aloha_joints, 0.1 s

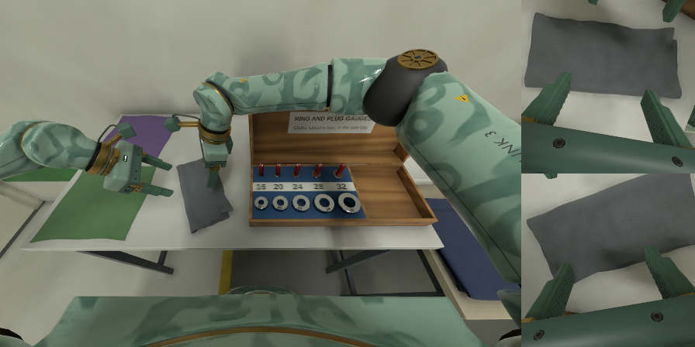R joints 102 -4 -103 78 -92 72 -53, 432 144 95, -12 30 -95, 95 32 -1, 77. L joints 89 81 -95 125 -94 57 -52, 406 252 93, 19 -56 -81, -95 -31 -1, 77. Torso joints 314. Base. Head 0 54. Camera 148 1 479, 58 0 -81, 0 -100 0
[1.550, 1.415, -1.649, 2.181, -1.635, 0.992, -0.902, 0.70, 1.789, -0.066, -1.804, 1.356, -1.604, 1.264, -0.916, 0.70, 0.314, 0.000, 0.000, 0.000, 0.001, 0.949]

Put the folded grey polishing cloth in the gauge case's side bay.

[1.522, 1.447, -1.655, 2.231, -1.659, 0.907, -0.788, 0.73, 1.774, -0.086, -1.803, 1.296, -1.581, 1.285, -1.032, 0.70, 0.314, 0.000, 0.000, 0.000, 0.002, 0.949]
